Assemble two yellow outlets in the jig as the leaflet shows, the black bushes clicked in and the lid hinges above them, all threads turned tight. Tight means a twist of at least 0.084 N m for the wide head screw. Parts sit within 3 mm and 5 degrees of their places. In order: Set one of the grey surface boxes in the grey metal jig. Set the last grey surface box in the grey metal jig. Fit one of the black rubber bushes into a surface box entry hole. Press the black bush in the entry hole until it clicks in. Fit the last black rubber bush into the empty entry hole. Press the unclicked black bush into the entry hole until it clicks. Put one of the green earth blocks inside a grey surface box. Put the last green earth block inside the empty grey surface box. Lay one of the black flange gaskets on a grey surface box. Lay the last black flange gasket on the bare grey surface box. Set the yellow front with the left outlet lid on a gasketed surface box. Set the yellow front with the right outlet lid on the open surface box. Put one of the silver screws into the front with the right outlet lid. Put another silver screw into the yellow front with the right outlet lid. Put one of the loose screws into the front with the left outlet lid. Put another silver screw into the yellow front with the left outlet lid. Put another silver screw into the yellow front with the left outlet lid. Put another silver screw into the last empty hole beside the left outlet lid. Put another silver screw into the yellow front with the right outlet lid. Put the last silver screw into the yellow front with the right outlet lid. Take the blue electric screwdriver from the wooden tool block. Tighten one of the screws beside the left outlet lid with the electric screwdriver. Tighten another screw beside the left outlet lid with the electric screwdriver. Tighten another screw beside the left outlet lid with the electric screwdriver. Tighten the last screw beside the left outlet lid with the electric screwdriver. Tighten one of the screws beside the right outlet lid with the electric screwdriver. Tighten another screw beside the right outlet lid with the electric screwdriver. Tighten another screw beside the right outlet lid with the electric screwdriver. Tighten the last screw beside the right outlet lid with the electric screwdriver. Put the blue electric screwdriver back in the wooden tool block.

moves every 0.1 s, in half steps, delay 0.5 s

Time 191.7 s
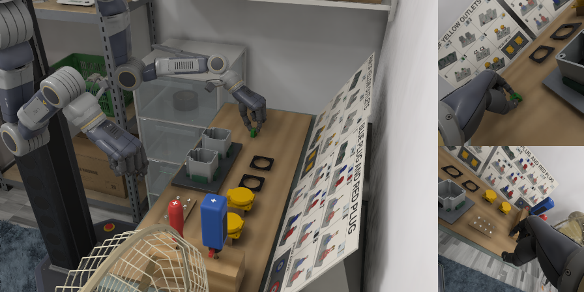C534 R449643438500600500595500468026t515518624i515575625m506543574r490541566l479539560e374641477 L528675541514598490418517554003t515466625i515440626m506456574r490460566l479461560e425642573

Lm500500497
L498498501m500500497r500500497l500500498
L498480499m500500497r500499497l500500498
L496458495
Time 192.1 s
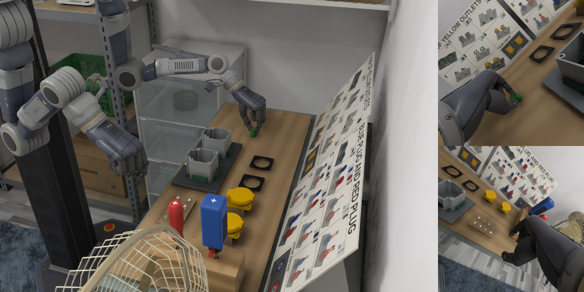C534 R449643438500600500595500468026t515518624i515575625m506543574r490541566l479539560e374641477 L528676541514598490418517554002t515465624i516441625m506456571r490460563l479461557e425642573

L486438483502498499500m500500497r500499498l500499498
L475430468502496499500
L469426461500494500500
L468426457500494500500m500499498r500499499l500499499
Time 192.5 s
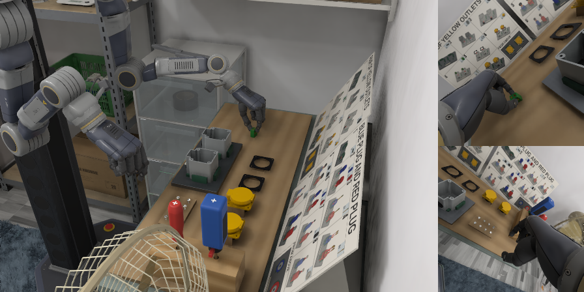C534 R449643438500600500595500468026t515518624i515575625m506543574r490541566l479539560e374641477 L528674541514598490418517554002t515465624i516441625m506456567r490460559l479460554e425642573

L464434450500494500500
L458444444500492500500
L453458437500492500500r499499499
L450470432500492500500
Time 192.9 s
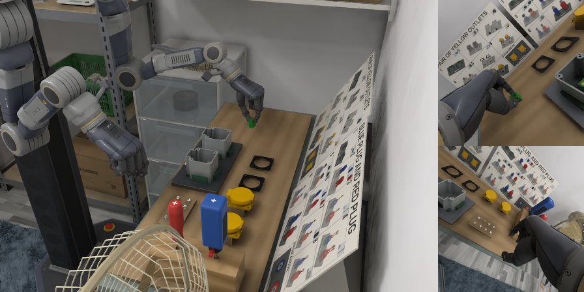C534 R449643438500600500595500468026t515518624i515575625m506543574r490541566l479539560e374641477 L525661536515598491417517553002t515465624i516441625m506456564r490459557l478459552e426642573

L449484428500490500500
L446496425498490501500
L446502425498490501500e519496494
L446506427500490500500
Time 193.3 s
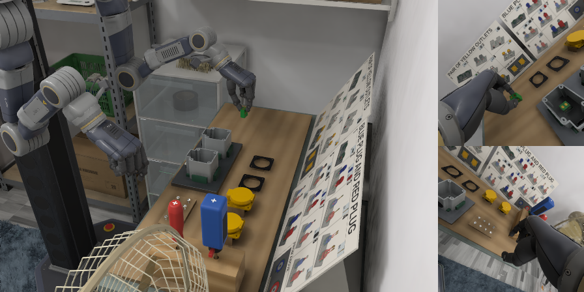C534 R449643438500600500595500468026t515518624i515575625m506543574r490541566l479539560e374641477 L516647524516598492414518548003t515465624i516441625m506455563r490458556l478458551e427642571

L447512428500490500500
L446518427501490502500
L450524432500492500500
L457530440498492501500
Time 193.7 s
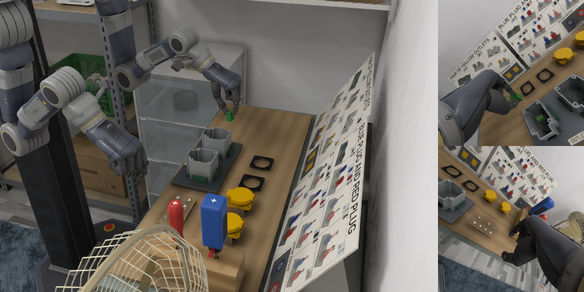C534 R449643438500600500595500468026t515518624i515575625m506543574r490541566l479539560e374641477 L504643508516598493411517541003t515465624i516441625m506455563r490458556l478458551e428641570

L472532465
L488530489
L496522501500500500500
L499512502
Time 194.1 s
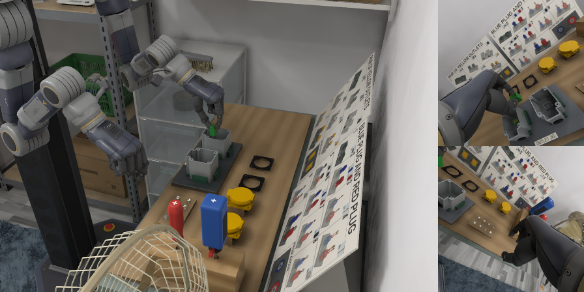C534 R449643438500600500595500468026t515518624i515575625m506543574r490541566l479539560e374641477 L493646492516599495408517535003t515465624i516441625m506455563r490458556l478458551e433640566

L498506501
hold
hold
hold
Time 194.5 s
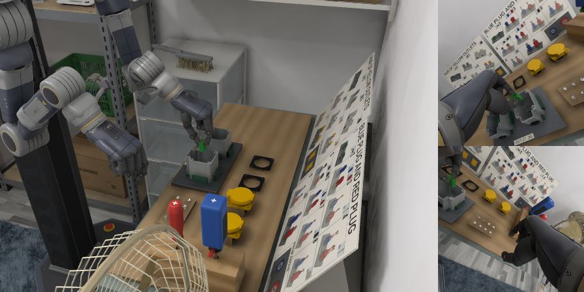C534 R449643438500600500595500468026t515518624i515575625m506543574r490541566l479539560e374641477 L488652485516599495407517532003t515465624i516441625m506455563r490458556l478458551e432640565

L501520502509496501500
L502538499517494501500
L501546496516496499500
L499548498512498498500
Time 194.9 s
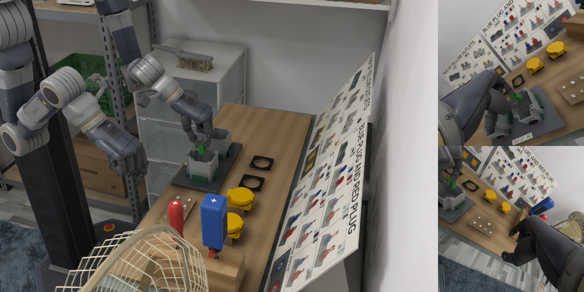C534 R449643438500600500595500468026t515518624i515575625m506543574r490541566l479539560e374641477 L488653485516599495407517532003t515465624i516441625m506455563r490458556l478458551e432640565

L496544499510500497500
L496534501508500498500
L498522501504500499500
L500512500
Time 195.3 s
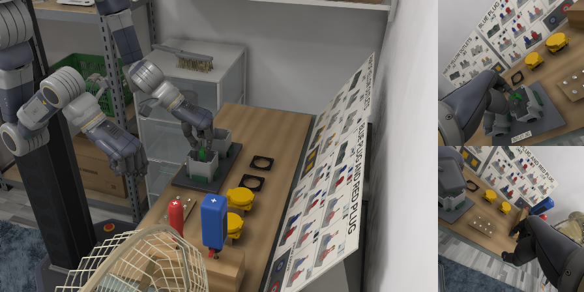C534 R449643438500600500595500468026t515518624i515575625m506543574r490541566l479539560e374641477 L489660485516599505406514530003t515465624i516441625m506455563r490458556l478458551e435640563

hold
hold
L498502501502500499500
hold
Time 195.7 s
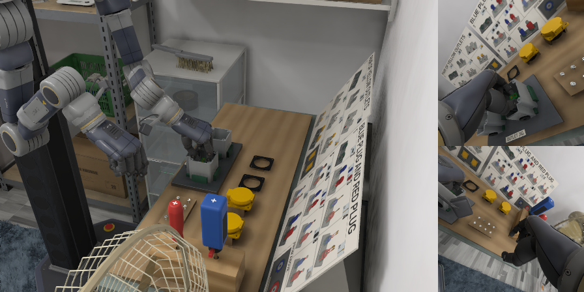C534 R449643438500600500595500468026t515518624i515575625m506543574r490541566l479539560e374641477 L488667485517598510406513531003t515465624i516441625m506455563r490458556l478458551e434640562

hold
L499500502
hold
L499504502498502499500
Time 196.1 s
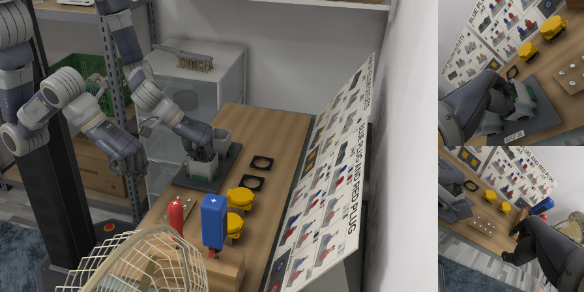C534 R449643438500600500595500468026t515518624i515575625m506543574r490541566l479539560e374641477 L488668484518598511406513531003t515465624i516441625m506455563r490458556l478458551e435639562

L498506501
L496506501
L496506501
L498504501
L499502498
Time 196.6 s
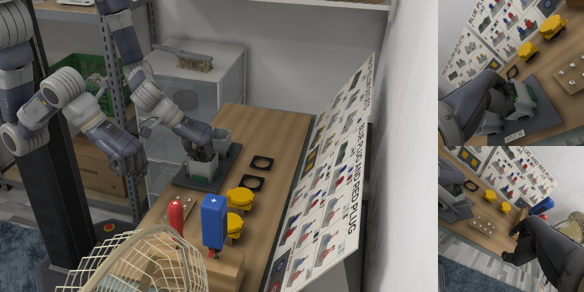C534 R449643438500600500595500468026t515518624i515575625m506543574r490541566l479539560e374641477 L488668484518598510406514532003t515465624i516441625m506455563r490458556l478458551e434640562

L499502496
L495502497
L498502499
hold
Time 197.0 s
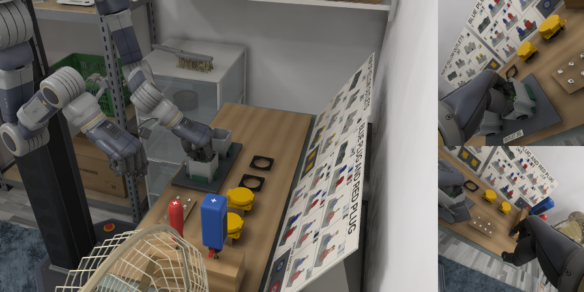C534 R449643438500600500595500468026t515518624i515575625m506543574r490541566l479539560e374641477 L488669484518598510406514532003t515465624i516441625m506455563r490458556l478458551e434640563

L499504502496500501500t502494498i500506498r500499500
L497504505492500502500t502495499i500505499m500500501r500500501
L500504508489500504500m500501502l501500501
L503504510485500505500r500500502
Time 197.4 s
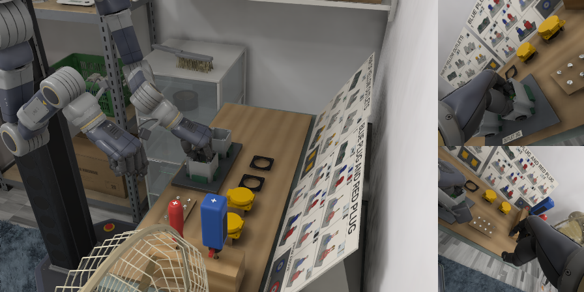C534 R449643438500600500595500468026t515518624i515575625m506543574r490541566l479539560e374641477 L488669484518598510406514532003t515465624i516440625m506455563r490458556l478458551e434640562

L503504510483498505500l501501501
L500504506487498504500
L499502504492500502500
hold
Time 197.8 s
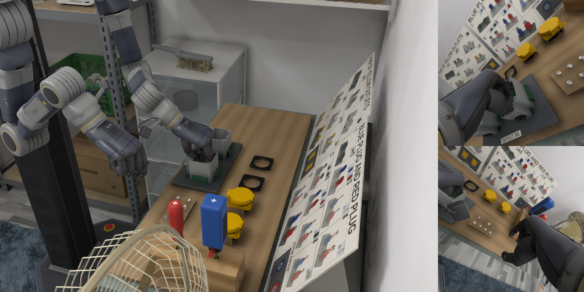C534 R449643438500600500595500468026t515518624i515575625m506543574r490541566l479539560e374641477 L488670484516599505406514531003t516465624i516440626m507455564r490458557l478458551e432640564

Lt501494498i501506498
hold
hold
Lt500498500i500502500
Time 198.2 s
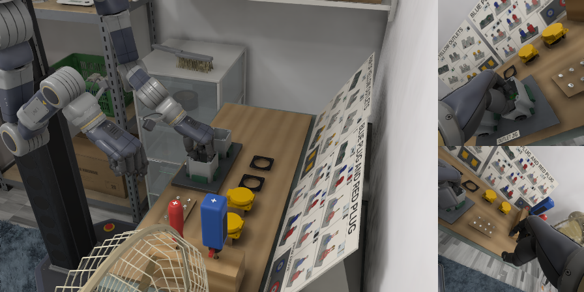C534 R449643438500600500595500468026t515518624i515575625m506543574r490541566l479539560e374641477 L488670485513599495405514530002t516465624i516440626m507456565r490457558l479459553e428641567

Lt500501500i500499500
Lt500502500i500498500
Lt500503500i499497500
Lt500503500i499496500
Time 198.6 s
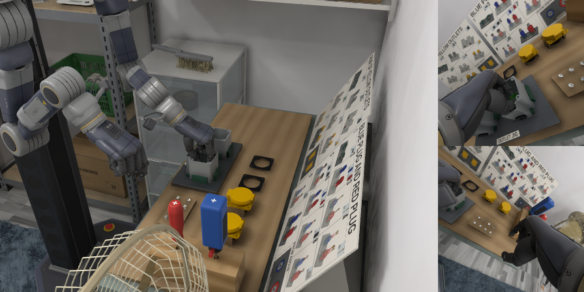C534 R449643438500600500595500468026t515518624i515575625m506543574r490541566l479539560e374641477 L488670485513599495405514530002t516465624i516440625m507456565r490457558l479459553e428641568

Lt500504500
Li499495500
Lt500506500
Li499493501
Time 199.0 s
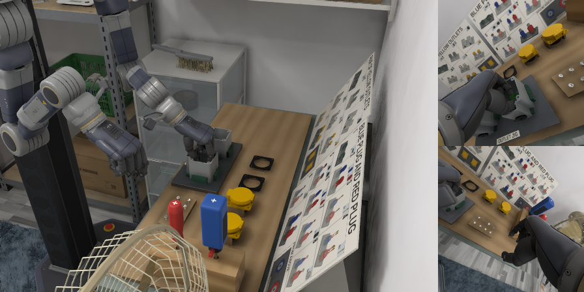C534 R449643438500600500595500468026t515518624i515575625m506543574r490541566l479539560e374641477 L489670485513599495405514530005t516467624i515439626m507456565r490457558l479459553e428641568

Lt500507501i499492501
Lt500508501i499491501
Lt500509501i498490501
Li498489502
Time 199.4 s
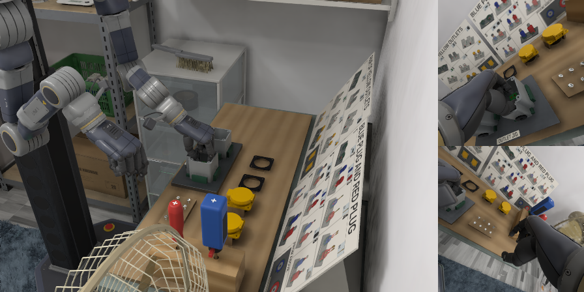C534 R449643438500600500595500468026t515518624i515575625m506543574r490541566l479539560e374641477 L488670485513599495405514530004t516466624i516440625m507456565r490457558l479459553e428641567

Lt500510502i498488502
L498500501t500511502i498487502
L498496501t500511502i498488501
L499494502t500510501i498488501
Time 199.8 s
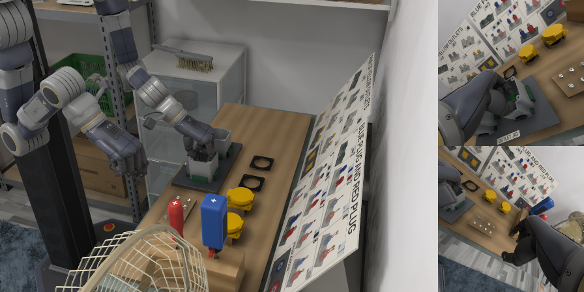C534 R449643438500600500595500468026t515518624i515575625m506543574r490541566l479539560e374641477 L488670485513599495405513530004t516467623i516440624m507456565r490457558l479459553e428641567

L499494502i499489501
L499496502i499489501
hold
L498502501
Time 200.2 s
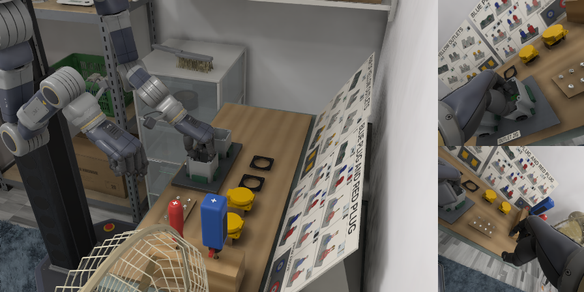C534 R449643438500600500595500468026t515518624i515575625m506543574r490541566l479539560e374641477 L489669485513599495405514530008t516469624i515436626m507456565r490457558l479459553e429641567

Lt499508501
Li498491501
hold
Li498492501
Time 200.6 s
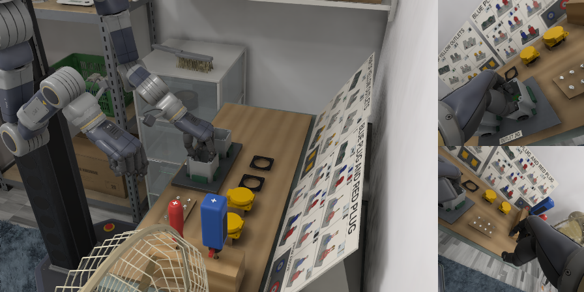C534 R449643438500600500595500468026t515518624i515575625m506543574r490541566l479539560e374641477 L488667485513599495405514530011t516471624i515434626m507456565r490457558l479459553e429641567

hold
Li499493500
hold
L499500502
L499486502
L500468500t500506501
L500456500t499497499i500502499m500501509r500502508l500502507
L498454501t500487498i502512498m500501507r500502505l500501505
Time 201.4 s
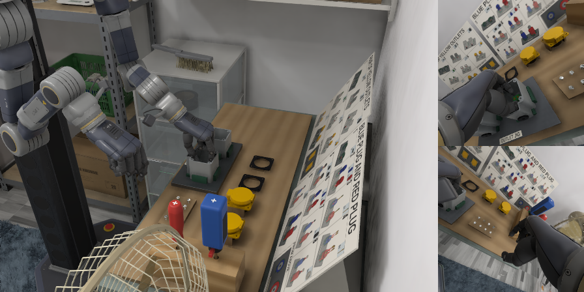C534 R449643438500600500595500468026t515518624i515575625m506543574r490541566l479539560e374641477 L488667485513599495405514530011t516471625i515435625m507456565r490457558l479459553e429641567

L498452501t500486497i502514498m500500501r500500501l500500501
L498452501t500499500i500501500m500499503r500500503l500500502
L499462502m500500502r500501503l500500502
L499474502t499506501i499496501m499499503
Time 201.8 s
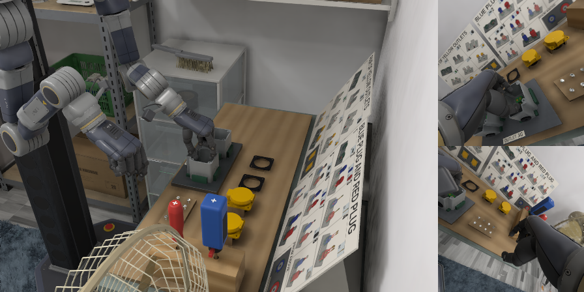C534 R449643438500600500595500468026t515518624i515575625m506543574r490541566l479539560e374641477 L489661485513599495405514529018t516476625i514430626m507457567r490458560l479460554e431641566

L498484501m499500502l501500501
L498492501t500501500
Lm500500501
L501500502
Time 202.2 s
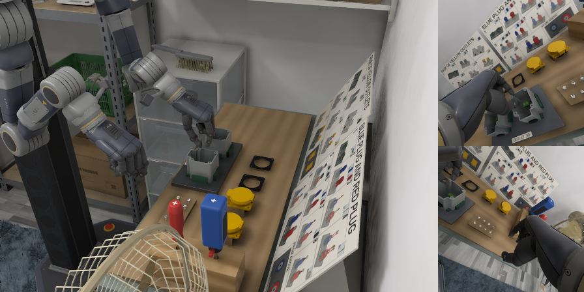C534 R449643438500600500595500468026t515518624i515575625m506543574r490541566l479539560e374641477 L488651485513599495405514530006t515467624i515437625m507457572r490460565l478461558e434640563

hold
hold
hold
hold
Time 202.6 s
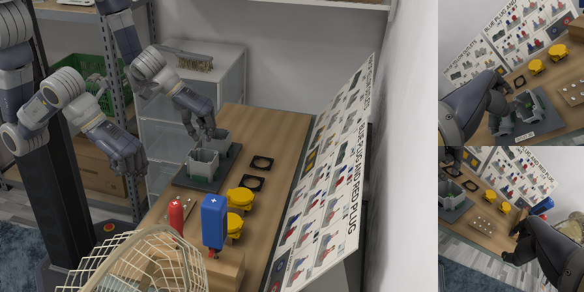C534 R449643438500600500595500468026t515518624i515575625m506543574r490541566l479539560e374641477 L488649485513599495405514530009t515470624i515436625m506457574r490460566l479461559e435639562

hold
Lt500505501i500494501m500500504
Lt500517503i501486503m499496521
Lt500527502i503474502m498475542
Lt500535498i507467498m499451545
Lm501444527
Lt500515497i505485497
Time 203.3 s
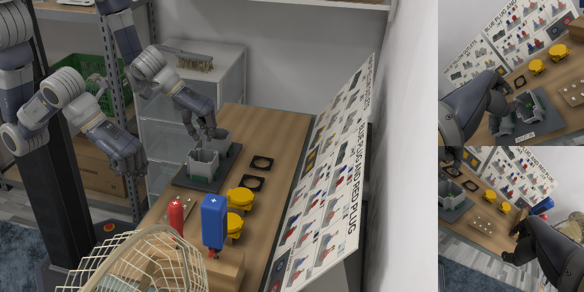C534 R449643438500600500595500468026t515518624i515575625m506543574r490541566l479539560e374641477 L489649485513599495405514530013t515473625i515433626m506457577r490460566l479461559e436639562

Lm502482499
hold
Lm500497500
hold
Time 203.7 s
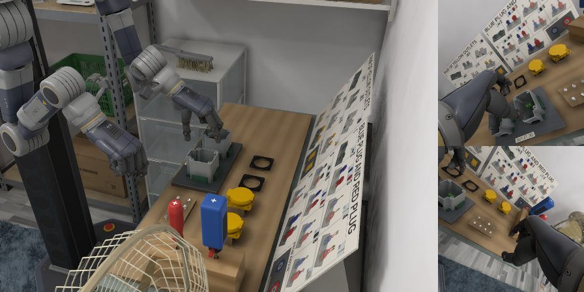C534 R449643438500600500595500468026t515518624i515575625m506543574r490541566l479539560e374641477 L489649485513599495405514530086t515507625i521400626m505412626r490460566l479461559e436639562

hold
L518490497501500502500t500489501i500509501m500508500
L543480491502500506500t500485501i500515501m500512500
L568478483502502508500i500513500m500512500
L583484479503502510500t500495500i501504500m500505500
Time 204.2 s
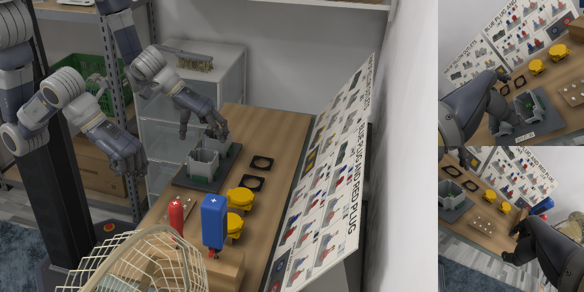C534 R449643438500600500595500468026t515518624i515575625m506543574r490541566l479539560e374641477 L489649485513599495405514530096t515512623i523394624m506393625r490460566l479461559e436639562

L590504479503502510500t500498500i501502500m500505500e568462469
L584528481503502510500i500501500m500504500
L567558486502502508500
L547580490501502504500
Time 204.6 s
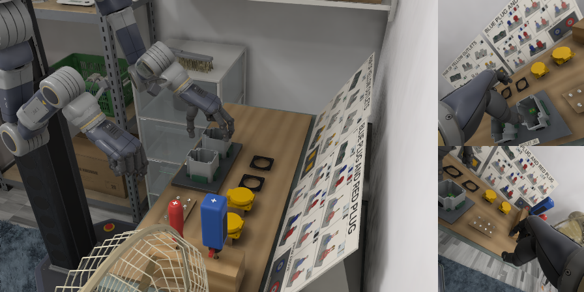C534 R449643438500600500595500468026t515518624i515575625m506543574r490541566l479539560e374641477 L497645483509600497405510530077t515498624i523408625m506404625r490460566l479461559e443636557

L534586494501500502500
L522582495
L510564497
L502544499
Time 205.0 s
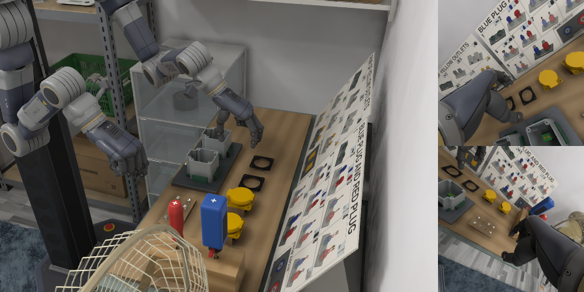C534 R449643438500600500595500468026t515518624i515575625m506543574r490541566l479539560e374642477 L515651478501600500405501532072t515496624i524410625m506410625r490460566l479461559e455629552

L498526501500500500500
L497514503
L498506501
hold
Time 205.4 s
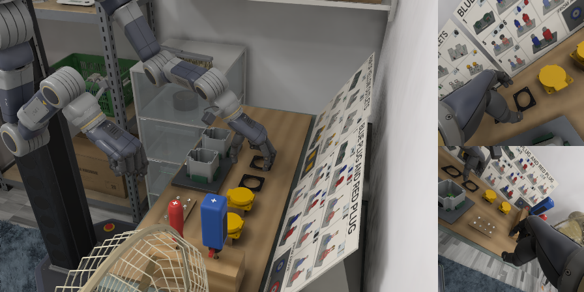C534 R449643438500600500595500468026t515518624i515575625m506543574r490541566l479539560e374642477 L521667477500600500405500532071t515496624i523410625m506410625r490460566l479461559e454629552

hold
hold
L502512499
L506524498
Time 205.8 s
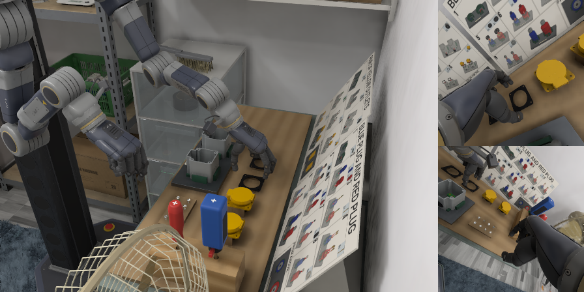C534 R449643438500600500595500468026t515518624i515575625m506543574r490541566l479539560e374642477 L521671477500600500405500532071t515496624i523410625m506410625r490460566l479461559e454629552

L504530499
L501528502
L499528502498502499500
L499524502
L498514501500500500500
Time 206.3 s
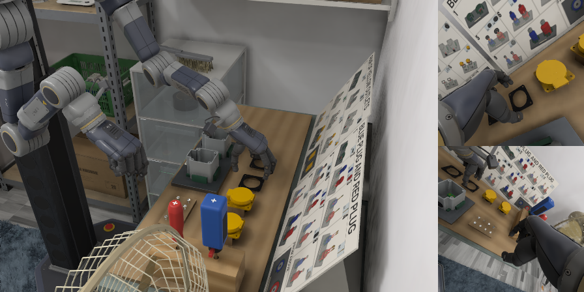C534 R449643438500600500595500468026t515518624i515575625m506543574r490541566l479539560e374642477 L522673476500600500405500532071t515496624i523410625m506410625r490460566l479461559e454629551

hold
hold
hold
Lt500494500i500505500m500505500
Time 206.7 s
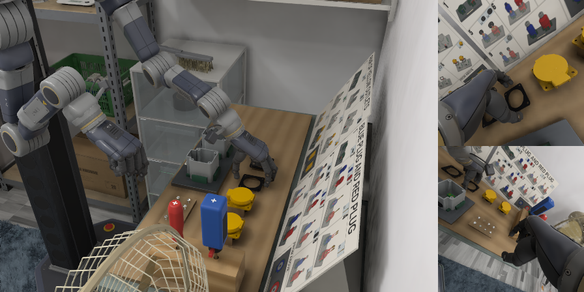C534 R449643438500600500595500468026t515518624i515575625m506543574r490541566l479539560e374642477 L522679476500600500405500533071t515496624i523410625m506410625r490460566l479461559e453630551

hold
Lt500495500i500505500m500505500
Lt500499500i500501500m500501500
Lt500499500i500501500r500500499l500500499
Lt500498500
